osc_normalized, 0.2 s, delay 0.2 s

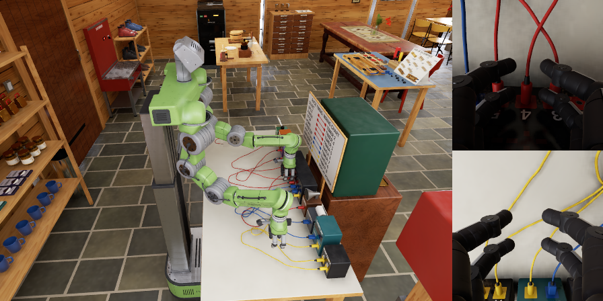R 400 -414 898, 0 0 -100, 0 100 0, 31, tips 18 -23 147, 18 23 146, -18 23 147, -18 -24 147. L 557 56 856, -3 0 -100, -2 100 0, 24, tips 19 20 146, 18 -20 147, -18 -21 147, -18 21 146. Base. Camera 170 -1158 1918, 2 82 -57, 100 -5 -3

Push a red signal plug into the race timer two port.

[-0.002, -0.002, 0.000, 0.000, 0.000, 0.000, 0.52, 0.000, 0.000, 0.000, 0.000, 0.000, 0.000, 0.000, 0.000, 0.000, 0.000, 0.000, 0.000, -0.054, 0.311, 0.048, 0.003, 0.004, -0.021, 0.60, 0.000, 0.000, 0.000, 0.000, 0.000, 0.000, 0.000, 0.000, 0.000, 0.000, 0.000, 0.000, 0.000, 0.000, 0.000]
